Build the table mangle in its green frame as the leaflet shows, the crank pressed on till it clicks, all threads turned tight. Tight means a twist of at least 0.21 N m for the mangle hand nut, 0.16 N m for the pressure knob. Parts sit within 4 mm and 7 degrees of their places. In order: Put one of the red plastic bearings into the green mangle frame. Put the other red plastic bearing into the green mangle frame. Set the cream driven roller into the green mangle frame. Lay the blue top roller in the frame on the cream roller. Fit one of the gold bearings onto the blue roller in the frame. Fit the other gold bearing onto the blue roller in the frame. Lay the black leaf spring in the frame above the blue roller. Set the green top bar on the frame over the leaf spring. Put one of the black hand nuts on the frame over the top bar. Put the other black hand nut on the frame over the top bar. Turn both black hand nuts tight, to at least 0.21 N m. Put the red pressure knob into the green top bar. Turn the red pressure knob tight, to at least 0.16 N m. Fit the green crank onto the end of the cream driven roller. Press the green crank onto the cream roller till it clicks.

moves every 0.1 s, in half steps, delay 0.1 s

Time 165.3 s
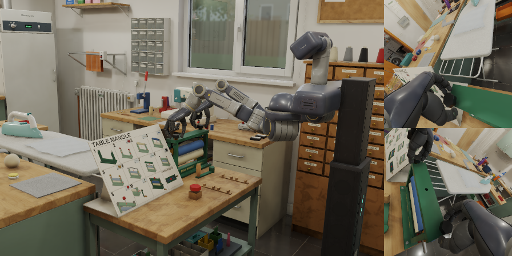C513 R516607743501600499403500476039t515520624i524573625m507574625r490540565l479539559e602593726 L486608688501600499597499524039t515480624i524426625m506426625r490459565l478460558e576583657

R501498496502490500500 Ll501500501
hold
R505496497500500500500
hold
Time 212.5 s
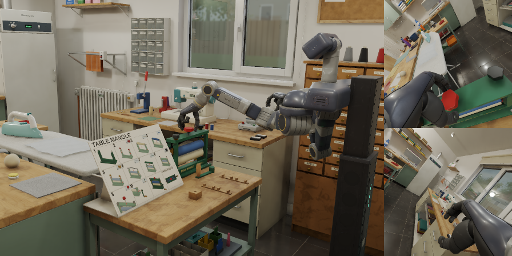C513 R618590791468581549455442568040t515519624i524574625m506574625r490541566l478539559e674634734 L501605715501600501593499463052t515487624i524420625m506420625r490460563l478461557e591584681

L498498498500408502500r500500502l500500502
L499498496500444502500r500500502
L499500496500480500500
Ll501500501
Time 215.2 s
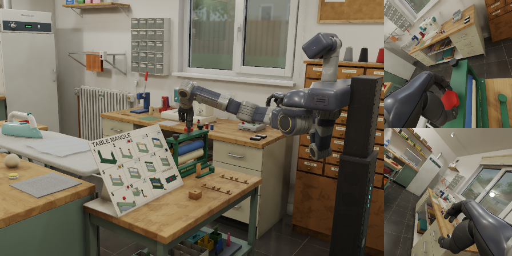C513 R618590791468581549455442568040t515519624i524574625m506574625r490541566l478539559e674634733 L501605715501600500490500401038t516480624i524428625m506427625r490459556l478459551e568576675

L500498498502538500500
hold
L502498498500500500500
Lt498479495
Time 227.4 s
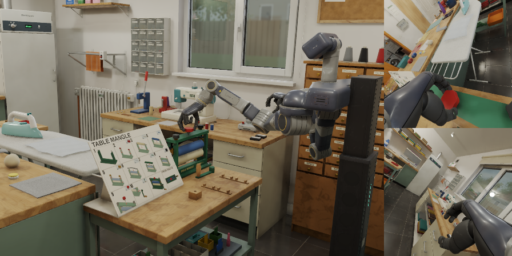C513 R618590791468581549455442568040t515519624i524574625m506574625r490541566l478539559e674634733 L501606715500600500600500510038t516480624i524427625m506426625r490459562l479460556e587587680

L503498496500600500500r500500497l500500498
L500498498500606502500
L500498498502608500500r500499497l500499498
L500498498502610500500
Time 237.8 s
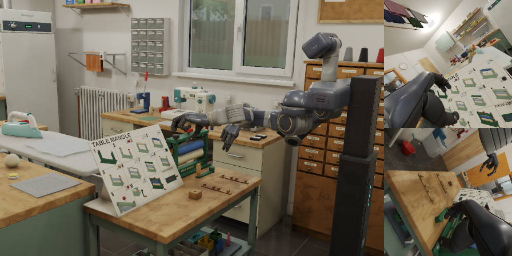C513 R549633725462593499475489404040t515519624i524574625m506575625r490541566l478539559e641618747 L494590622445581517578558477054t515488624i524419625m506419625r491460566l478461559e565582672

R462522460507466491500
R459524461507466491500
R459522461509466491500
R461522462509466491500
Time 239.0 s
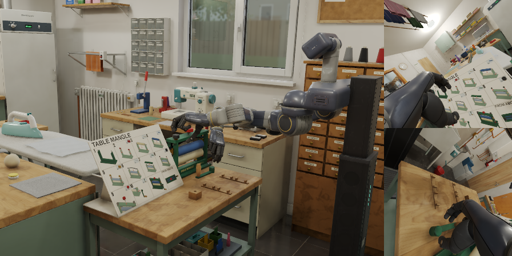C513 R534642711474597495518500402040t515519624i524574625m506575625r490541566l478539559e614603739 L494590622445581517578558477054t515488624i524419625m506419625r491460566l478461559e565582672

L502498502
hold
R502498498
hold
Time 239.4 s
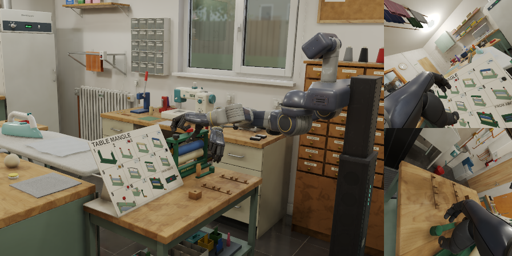C513 R534642712474597495518500402040t515519624i524574625m506575625r490541566l478539559e614603739 L493590622445581517578558477054t515488624i524419625m506419625r491460566l478461559e565582673

R500504498
R495528495
R489552492
R487556494
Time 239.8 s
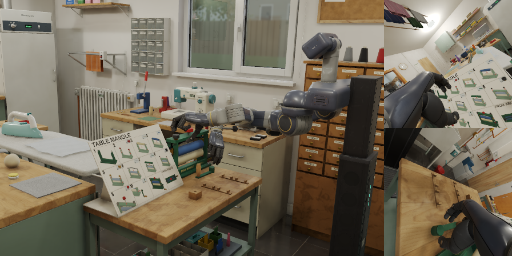C513 R533646711474597495518500402040t515519624i524574625m506575625r490541566l478539559e613604738 L493590622445581517578558477054t515488624i524419625m506419625r491460566l478461559e565582673

R488546496
R496524499
hold
R502498500
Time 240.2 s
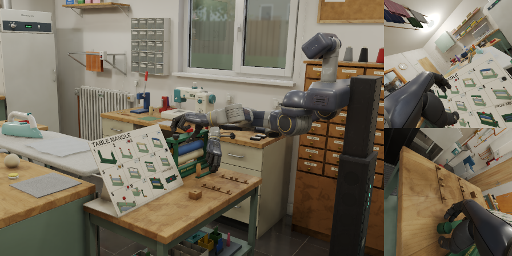C513 R531654710475597495518500402040t515519624i524574625m506575625r490541566l478539559e611606734 L493590622445582517578558477054t515488624i524419625m506419625r491460566l478461559e565582673

hold
R502498498
Rt500505500i500495500m500495500
Rt500511500i500488500m500488500
Rt500503500i500497500m500497500
Rt501513497i499494498m500495498r500500498l501500499
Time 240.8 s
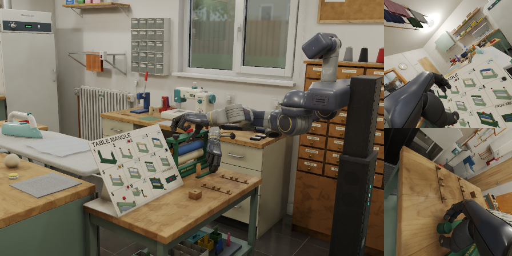C513 R531654710474597495518500402031t515524624i524570626m506570625r490541566l478539559e611606735 L493590622445581517578558477054t515488624i524419625m506419625r491460566l478461559e565582673

Rt503528490i498487496m500488495r500500497l501500498
Rt505541481i497478493m499480492l501500497
R504490499t505538481i497477492m499482492r499500497
R510460500497506495500t504534484i497479492m499484493r499500497l500500498e502484514
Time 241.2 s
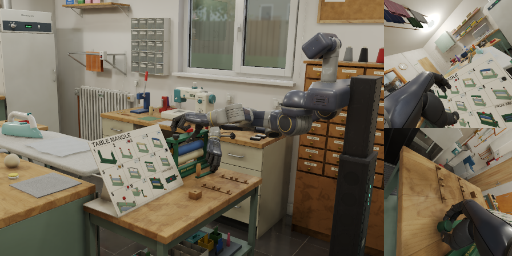C513 R531654710474597495518500402018t515532623i524566625m506564624r491541564l479539557e611606735 L493590622445581517578558477054t515488624i524419625m506419625r491460566l478461559e565582673

R518432499492514489500t503526489i497483494m500488495l500500498
R527432496486520484500t504525490r500500497l500500498
R533444497485524481500t504523491i498485495m500489495l500501498
R535454497483526479500i498484495r500501497l500501498
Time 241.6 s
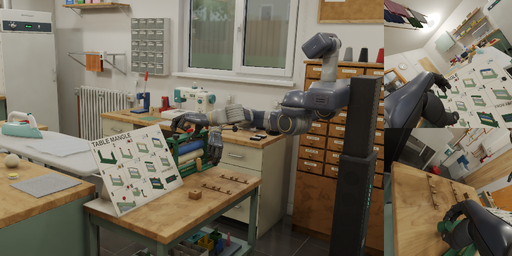C513 R535643710481598492509494401018t514532623i523566625m506565624r490540561l479540555e613604738 L493590622445581517578558477054t515488624i524419625m506419625r491460566l478461559e565582673

R535462497483528479500t503525490i498483495m500488495r500501497l500501498
R533468499483528479500l500501498
R530470501483526479500t503524491r500501498
R528476502483526479500t503523491i498484494m500489495l500501499
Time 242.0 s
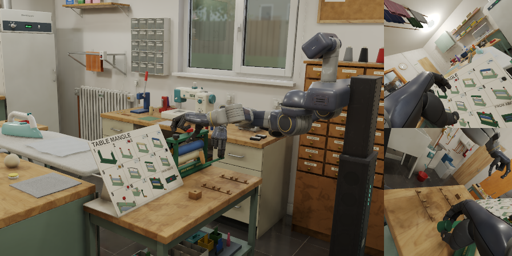C513 R542635709494598483487482403018t515532623i524566625m506565625r490541557l478541552e619607742 L493590622445581517578558477054t515488624i524419625m506419625r491460566l478461559e565582673

R524480504483526479500t503522492i498485495r500501499
R521482509483526479500t503521492m499490495r500501499e522510512
R519486509483526479500m499490496e524510512
R519490511483526479500
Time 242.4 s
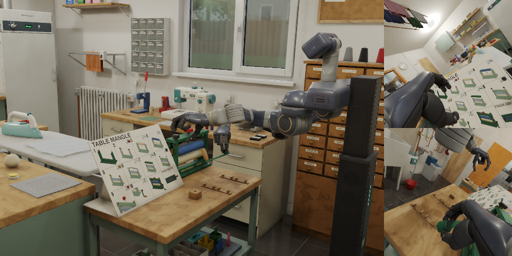C513 R547630710505595470464474410018t515532623i524566625m506564624r490542556l478542551e624610744 L493590622445581517578558477054t515488624i524419625m506419625r491460566l478461559e565582673

R516492513483526479500t502523491i498485495m500490495
R514494514483528481500
R512496516485528481500
R512496516485526479500
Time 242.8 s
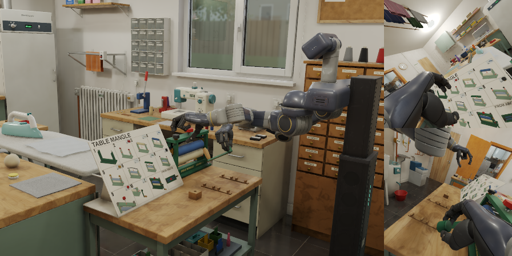C513 R551629713513589457443471423018t516532623i524566625m506564624r490543556l478542551e629613745 L493590622445581517578558477054t515488624i524419625m506419625r491460566l478461559e565582673

R512498514483526479500
R512498516483526481500t502524491i497484495m500489496
R512498516483526479500
R512498516485526479500
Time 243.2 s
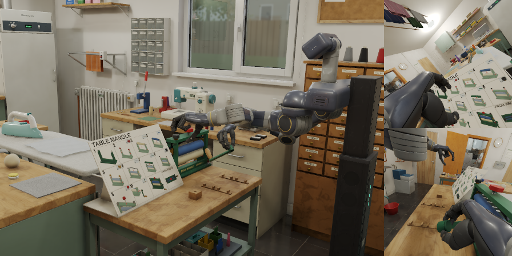C513 R553628716516581443425473440018t516532623i524566625m506564624r490543556l478542551e634617745 L493590622445581517578558477054t515488624i524419625m506419625r491460566l478461559e565582673

R512498514485526479500
R512498514485526479500t502523492m500490495e528512500
R514498516483526479500e530512501
R514498516483526481500t501522492i498485495
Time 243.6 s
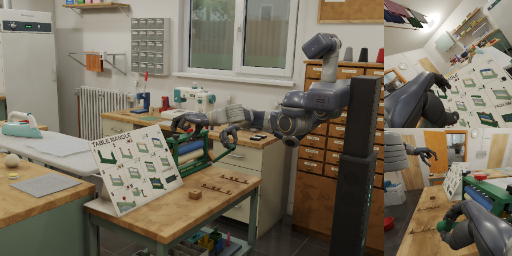C513 R555628719516571431411480460018t516532623i524566625m506564625r490543556l478542551e640620745 L493590622445581517578558477054t515488624i524419625m506419625r491460566l478461559e565582673

R514498514485526481500
R512498514485528479500t501521492i498486495m499492496
R512498514483528479500
R514498514483526479500
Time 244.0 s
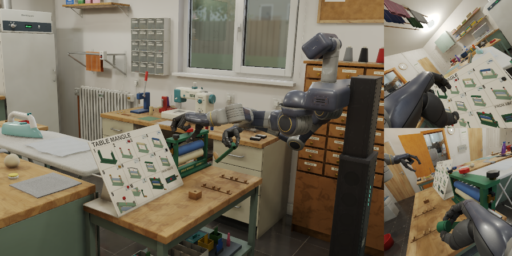C513 R558627722510559420402491481018t516531624i524565625m506563624r490543556l478542551e647624744 L493590622445581517578558477054t515488624i524419625m506419625r491460566l478461559e565582673

R514498514485526479500t501523491i498485495m500491496
R514498514485526479500t501525490i498484495m500490496
R514498514485526479500t502526489
R514498514485526479500
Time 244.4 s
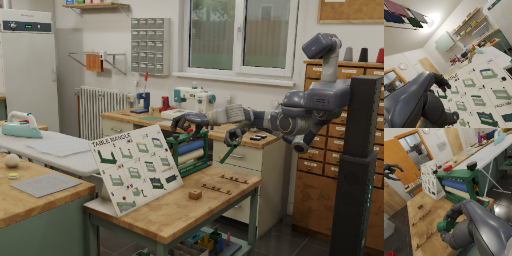C513 R560627725502548412400506501018t515531624i524566625m505563624r490543556l478542551e653628742 L493590622445581517578558477054t515488624i524419625m506419625r491460566l478461559e565582673

R512498514483526479500t502525490i498483494m500489495
R512498516483526479500e523506495
R509496518485526479500t501524491m500490495
R505496519485526479500t501523492i497484495
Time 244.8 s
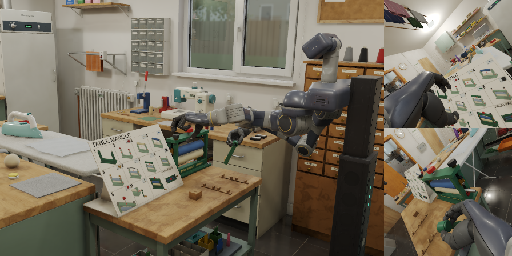C513 R562626729490537408405523519018t515532623i524566625m506564624r490543556l478542551e658630740 L493590622445581517578558477054t515488624i524419625m506419625r491460566l478461559e565582673

R501496520483526479500
R498494524483526479500t502522492i497486495m500491496
R494492527485526479500
R489492531485526479500t502521492m500492497
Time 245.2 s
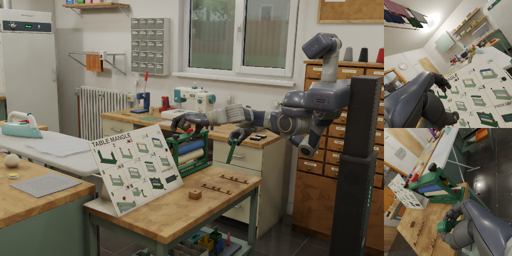C513 R562625734477528407415541533018t514531624i524565625m506563624r490543556l478542551e661631739 L493590622445581517578558477054t515488624i524419625m506419625r491460566l478461559e565582673

R485492534485526479500t502522492
R478494539485526479500t503524491i498486495m500491496
R467502541485524481500t503525491i498485495m500490496
R447526544490516488500e468474523
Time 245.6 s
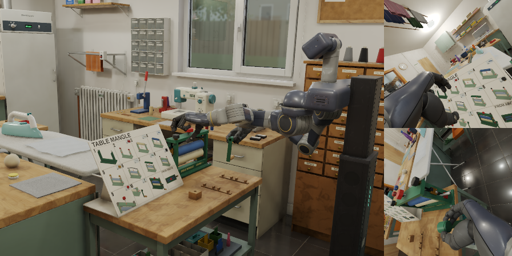C513 R557624742463522410431558543018t514531624i523565625m506563624r490543556l478542551e659628742 L494590622445581517578558477054t515488624i524419625m506419625r491460566l478461559e565582673

R430548546497508495500t503525490e452470523
R424558547500504498500
R426556543
R438550537
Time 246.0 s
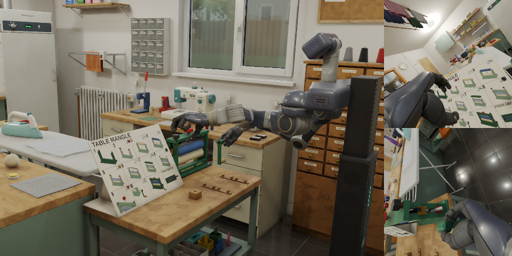C513 R543632753457520412438565545018t514531624i523565625m506563624r490543556l478542551e649622747 L493590622445581517578558477054t515488624i524419625m506419625r491460566l478461559e565582673

R451540529
R474520514
hold
R502498498t503524491
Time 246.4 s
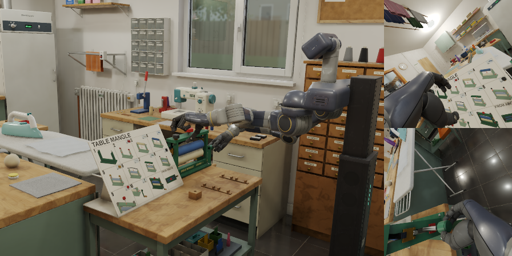C513 R532641759457520412438564545018t514532623i523565625m506564624r490543556l478542551e637616747 L493590622445582517578558477054t515488624i524419625m506419625r491460566l478461559e565582673

hold
R501500496
R500500488504504503500
R499500480505506505500t503523492m500491496
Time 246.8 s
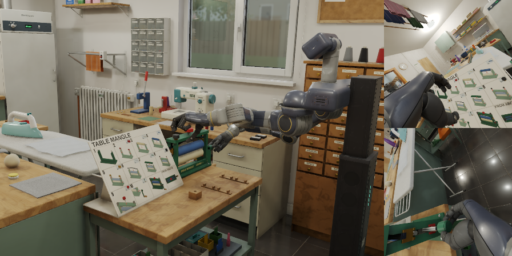C513 R532641759456520412438564545018t514531624i523565625m506564624r490543556l478542551e637616747 L494590622445581517578558477054t515488624i524419625m506419625r491460566l478461559e565582673

R497498479
R493496483
R490498484
R492498485
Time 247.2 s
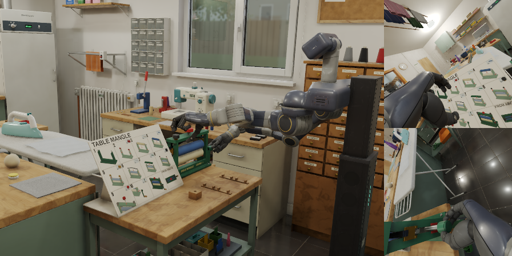C513 R531641755454521414438562548018t514531624i523565625m506563624r490543556l478542551e639619746 L494590622445581517578558477054t515488624i524419625m506419625r491460566l478461559e565582673

R496498489
Rt503522492i498486495m500492497
hold
hold
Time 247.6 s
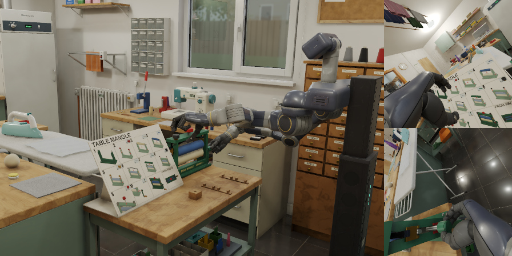C513 R530641754454521414438562548018t514531624i523565625m506564624r490543556l478542551e639620745 L493590622445581517578558477054t515488624i524419625m506419625r491460566l478461559e565582673

R495498491
R491498482t503523491i498485495m500491496
R487498478
R489498480
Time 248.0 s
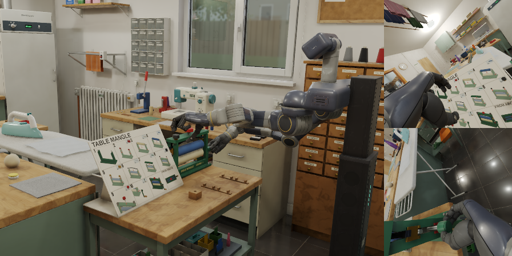C513 R528641752454521414438562548018t514531624i523565625m506564624r490543556l478542551e638620745 L494590622445581517578558477054t515488624i524419625m506419625r491460566l478461559e565582673

R494498487t504524491m500490496
hold
Rt504526490i498484494
hold
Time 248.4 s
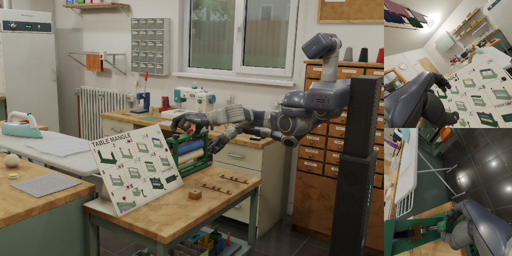C513 R527641750454521414438562548018t515531624i523565625m506563624r490543556l478542551e637620744 L494590622445581517578558477054t515488624i524419625m506419625r491460566l478461559e565582673

Rt503520493i498488496m500492497
Rt501507498i499496499m500497499
Rt500499500i500501500m500501500
Rt500498500i500502500m500502500
Rt500497500i500503500m500503500
Rt500496500i500504500m500504500
Rt500489500i500509500m500510500r500500503l501498502
Ri500506500m500508501r500499504l500499502
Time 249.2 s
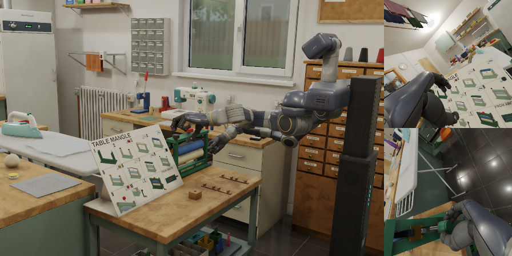C513 R527641749454521414438562548026t514527624i524569625m506567624r490543556l478542551e637620744 L493590622445581517578558477054t515488624i524419625m506419625r491460566l478461559e565582673

Ri500504500r500498507l501498506
Rr500499504l500499504
R504498501r500500504
R511498510m500501500r500500502l500500502e503492509
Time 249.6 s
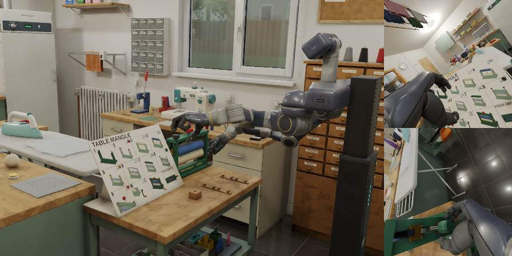C513 R527641749454521414438562548042t514518624i524575625m506575625r490541562l478540556e637620744 L493590622445581517578558477054t515488624i524419625m506419625r491460566l478461559e565582673

R517498519r500500502
R520498525r500500502
R518500525500500502500r500500502l501500502
R507500517502502514500r500499501
